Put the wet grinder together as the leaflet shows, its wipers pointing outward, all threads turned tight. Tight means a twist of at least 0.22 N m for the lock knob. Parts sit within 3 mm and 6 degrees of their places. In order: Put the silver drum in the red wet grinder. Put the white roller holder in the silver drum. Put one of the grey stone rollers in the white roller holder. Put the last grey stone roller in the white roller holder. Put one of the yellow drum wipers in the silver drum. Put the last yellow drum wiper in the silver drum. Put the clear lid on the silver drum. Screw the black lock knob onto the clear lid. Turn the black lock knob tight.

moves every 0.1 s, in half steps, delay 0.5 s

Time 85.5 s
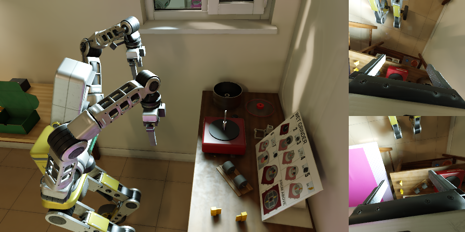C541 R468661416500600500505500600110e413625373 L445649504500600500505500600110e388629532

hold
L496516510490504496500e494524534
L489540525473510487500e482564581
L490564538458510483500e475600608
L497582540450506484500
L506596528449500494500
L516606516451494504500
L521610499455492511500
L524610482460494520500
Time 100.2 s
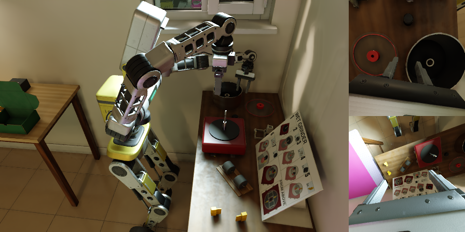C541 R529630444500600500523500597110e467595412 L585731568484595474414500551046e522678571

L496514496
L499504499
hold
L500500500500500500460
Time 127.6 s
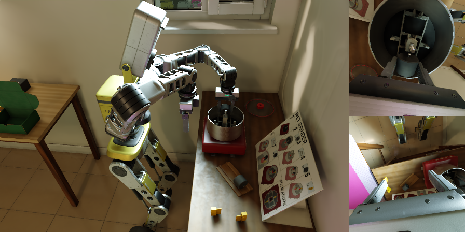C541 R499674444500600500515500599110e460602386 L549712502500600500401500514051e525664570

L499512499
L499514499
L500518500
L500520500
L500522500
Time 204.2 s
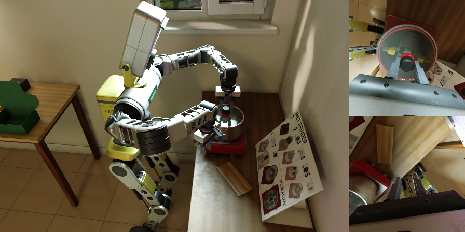C541 R517701427500600500434500425030e474624373 L547702492500600500596500471035e530659560

L499500501500610500500
L499500501500610500500
L499500501500610500500
L497500503500610500500e500496503
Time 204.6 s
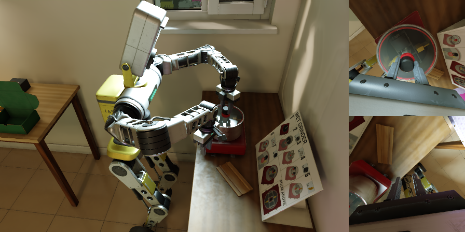C541 R517701427500600500434500425030e474624373 L547702492500600500553500415035e530660560

L497500503500610500500
L499500504501610501500
L499500504501610501500
L499500504501610501500
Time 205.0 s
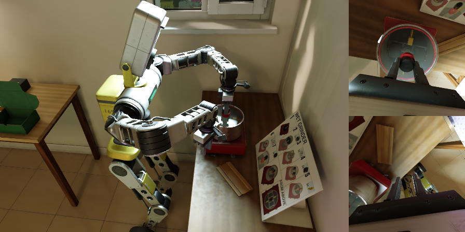C541 R517701427500600500434500425030e474624373 L547702491500600500473500404035e530661560

L499500504501610501500
L501500504501610501500
L501500504501610501500
L501500504501610501500
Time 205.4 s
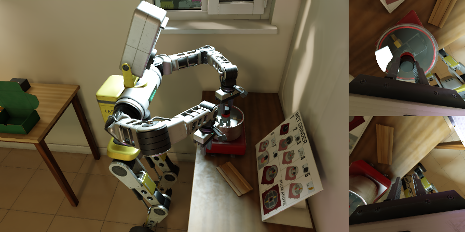C541 R517701427500600500434500425030e474624373 L547702491500600500406500465035e530661560

L501500504500608500500
L501500504500608500500
L503500503500610500500
L503500503501610499500e501492499
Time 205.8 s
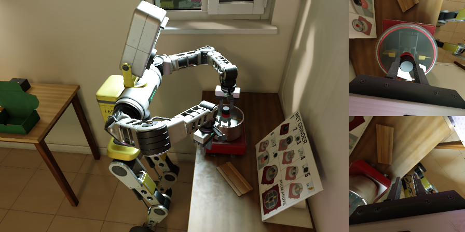C541 R516701427500600500434500425030e474624373 L547702491500600500407500537035e530661560

L503500503501610499500
L503500503500610500500
L503500503500608500500
L501500501500608500500
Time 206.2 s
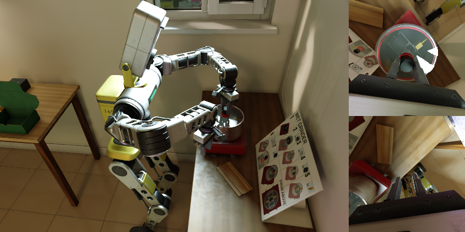C541 R516701427500600500434500425030e474624373 L547702491500600500464500593035e530662560

L501500501500602500500
L501500501500564500500
L501500501500522500500
hold
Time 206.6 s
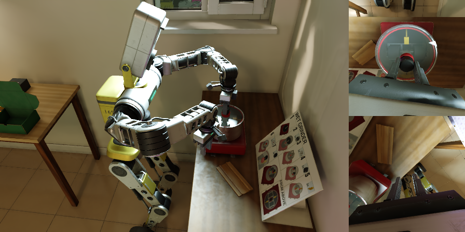C541 R516701427500600500434500425030e474625373 L547702492500600500554500584035e530662560

hold
L500500500500500500511
hold
hold
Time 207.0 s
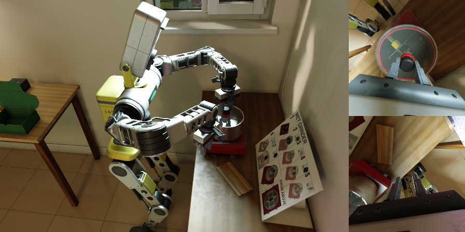C541 R517701427500600500434500425030e474625373 L547702492500600500592500540035e530662560

hold
L501500499500476500500
L500500500500432500500
L500500500500404500500
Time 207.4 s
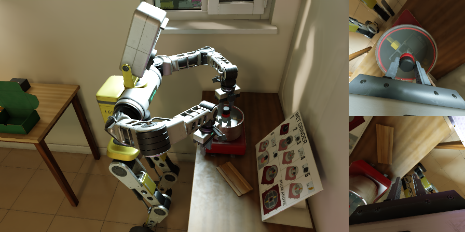C541 R516701427500600500434500425030e474625373 L547702492500600500592500539046e530662560

L500500500500396500500
L500500500500394500500
L500500500500392500500e500492500
L500500500500394500500
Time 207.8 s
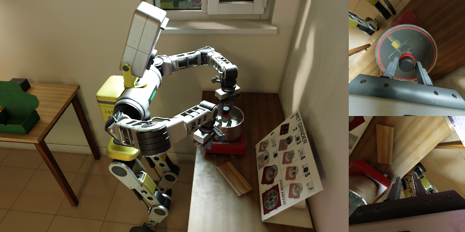C541 R517701427500600500434500425030e474625373 L547702492500600500580500560046e530662560

L500500500500394500500
L500502500500394500500
L500500500500394500500
L500500500500394500500
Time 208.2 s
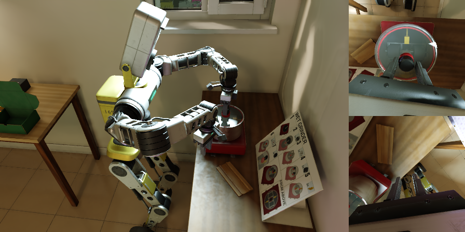C541 R517701427500600500434500425030e474625373 L547702492500600500523500597046e530662560

L500500500500394500500
L500500500500392500500
L500500500500392500500
L500500500500394500500e500492503
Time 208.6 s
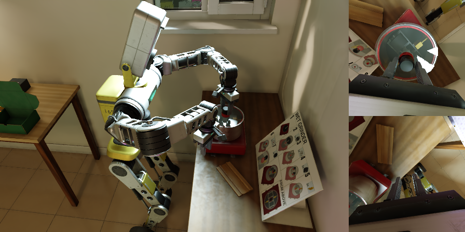C541 R517701427500600500434500425030e474625373 L547702492500600500437500578046e530661560

L500500500500394500500
L500500500500394500500
L500500500500394500500
L500500500500394500500
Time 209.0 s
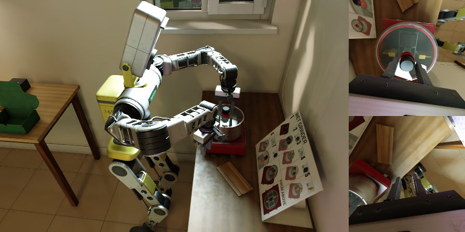C541 R517701427500600500434500425030e474625373 L547702492500600500402500518046e530661560

L500500500500394500500
L500500500500394500500
L500500500500394500500
L500500500500418500500
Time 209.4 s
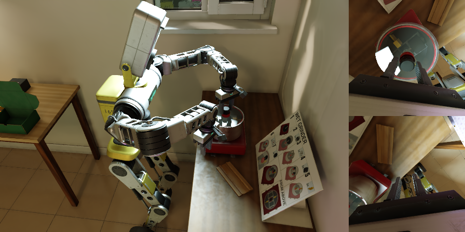C541 R517701427500600500434500425030e474625373 L547702492500600500419500442046e530660560

L500500500500460500500
hold
hold
L500500500500500500460
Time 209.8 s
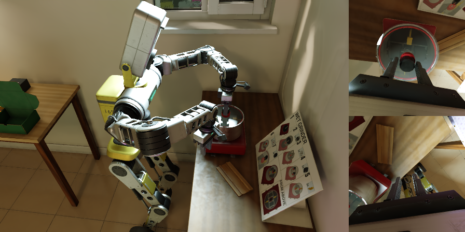C541 R517701427500600500434500425030e474625373 L547702492500600500486500401046e530660560

L500500500500500500460
L499500501501500501465
hold
hold
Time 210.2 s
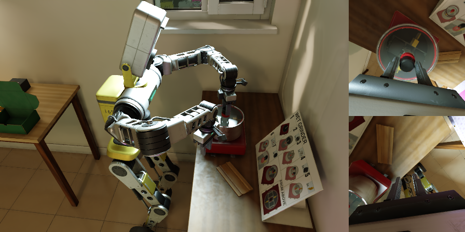C541 R517701427500600500434500425030e474625373 L547702492500600500514500401046e530660560

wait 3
L499500501501546499500
L499500501501592499500
L499500501501610501500
L500500503501610501500e501496501
L500500503500610500500
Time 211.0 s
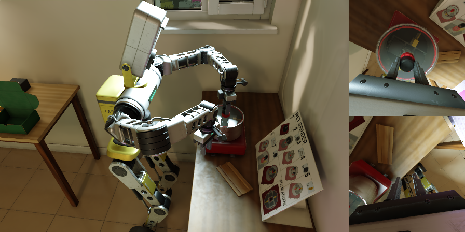C541 R517701427500600500434500425030e474625373 L547702491500600500514500401034e530661560

L500500503500610500500
L500500503500610500500
L500500503501606499500
L500500503500582500500
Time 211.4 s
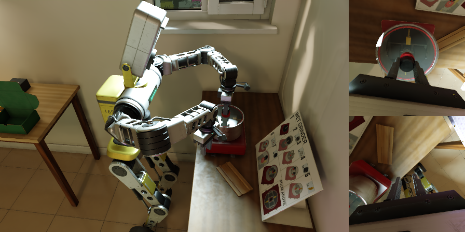C541 R517701427500600500434500425030e474625373 L547702491500600500461500408034e530661560

L500500503500556500500
L500500503501544499500
L500500503501540499500
L500500503501532499500
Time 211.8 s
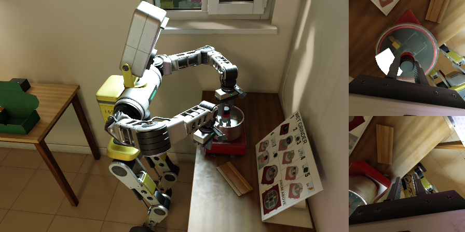C541 R517701427500600500434500425030e474625373 L547702491500600500403500475034e530661560

L500500503500522500500
L500500503500516500500
L500500500500514500500
L500500500500516500500
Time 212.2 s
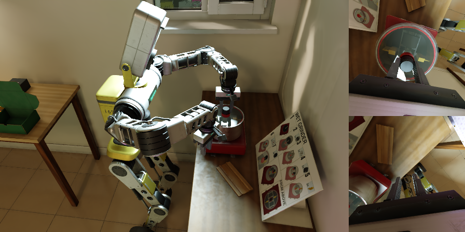C541 R517701427500600500434500425030e474625373 L547702491500600500401500514034e530661560

L500500500500516500500
L500500500500494500500
hold
hold
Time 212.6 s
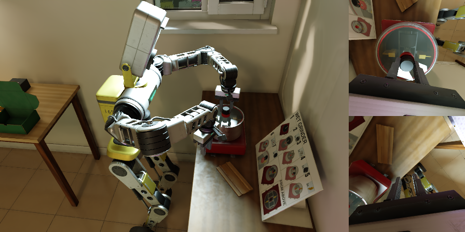C541 R517701427500600500434500425030e474625373 L547702492500600500405500531034e530661560

hold
hold
L500500500500508500500
L500500500500520500500
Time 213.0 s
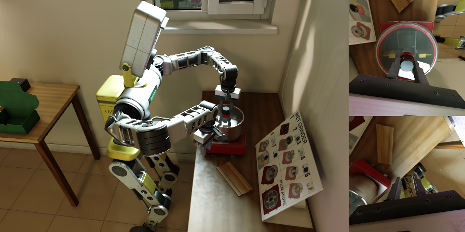C541 R517701427500600500434500425030e474625373 L547702492500600500406500534034e530661560

L500500500500526500500
L500500500500526500500
L500500500500518500500
hold
hold
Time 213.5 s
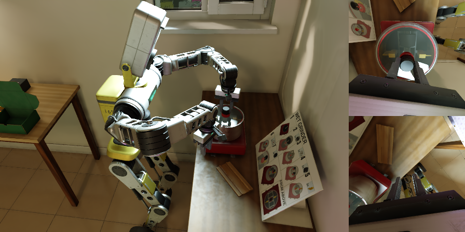C541 R517701427500600500434500425030e474625373 L547702492500600500407500536034e530661560

L500500500500504500526
hold
hold
hold
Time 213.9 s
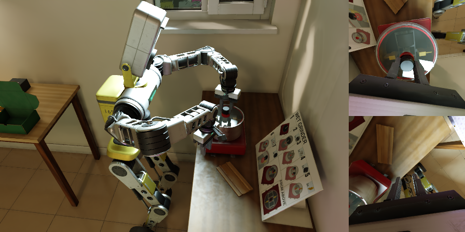C541 R517701427500600500434500425030e474625373 L547702492500600500413500549034e530662560

L500496500
L500482500
L499466499e500470497
L487452496499504499500e499454499
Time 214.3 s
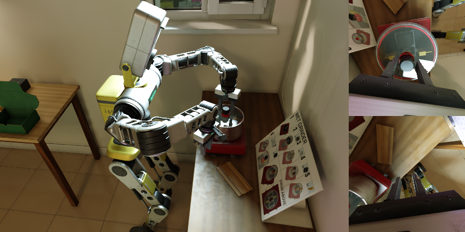C541 R517701427500600500434500425030e474625373 L547702492500600500414500550060e530662560

L473446490499510499500e499456496
L449450483499520496500e497454494
L426460475497528494500e497456492
L411468473499532496500
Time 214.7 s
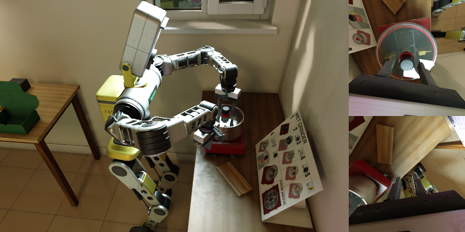C541 R517701427500600500434500425030e474624373 L547700492500600500414500551060e530659560

L404470472500532497500
L401468472501532499500
L401464475501530501500
L401464475501528504500
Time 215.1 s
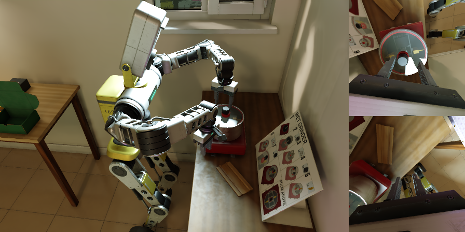C541 R517701427500600500434500425030e474625373 L539689489503600499420503560060e529649559

L404466475503526506500
L417470476504524507500
L434476479503520506500
L462486487501510504500
